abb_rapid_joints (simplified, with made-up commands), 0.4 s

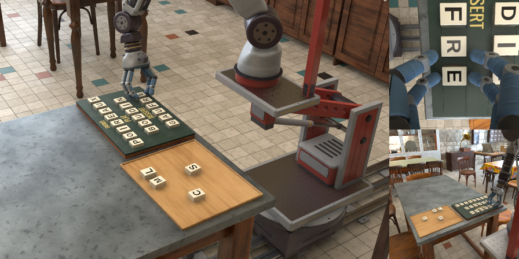R joints 34 35 121 29 40 -59, 677 -167 41, 0 37 -93, 100 0 1, 42, tips 18 -29 147, 18 29 146, -18 29 146, -18 -29 146. Torso joints 388. Base. Camera 1491 1342 936, -49 -70 -52, -83 55 4
MoveAbsJ [33.9,35.0,121.1,28.7,39.8,-58.9], v10, fine, tool0;
g_MoveTo 41.8;
Set_thumb [18.4,-28.6,146.7];
Set_index [18.4,29.2,146.2];
Set_middle [-18.4,28.7,146.1];
Set_ring [-18.4,-28.8,146.5];
Set_torso [388.5];
Set_base [0.0,0.0,0.0];

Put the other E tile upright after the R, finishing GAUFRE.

MoveAbsJ [33.9,33.0,121.1,27.7,41.6,-57.5], v30, fine, tool0;
g_MoveTo 41.5;
Set_thumb [18.4,-28.7,146.6];
Set_index [18.4,29.3,146.1];
Set_middle [-18.4,28.9,146.1];
Set_ring [-18.4,-31.8,146.5];
Set_base [-0.1,0.0,0.0];
